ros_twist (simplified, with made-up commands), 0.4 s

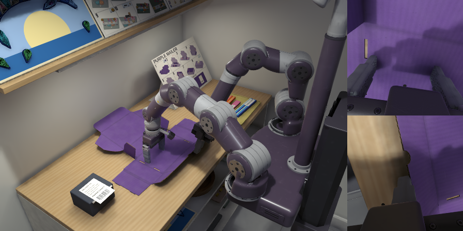R 369 -29 47, 19 25 -95, 98 -6 18, 0. L 537 66 15, 1 0 -100, 0 -100 0, 94. Base. Camera -179 894 962, 49 -67 -56, -82 -57 -3

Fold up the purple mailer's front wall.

right_twist: {linear: {x: 0.101, y: -0.001, z: 0.054}, angular: {x: 0.00, y: -0.07, z: -0.02}}
right_gripper: {position: 0.000}
left_twist: {linear: {x: 0.005, y: 0.000, z: 0.000}, angular: {x: 0.00, y: 0.00, z: 0.00}}
left_gripper: {position: 0.094}
cmd_vel: {linear: {x: 0.000, y: 0.000}, angular: {z: 0.000}}
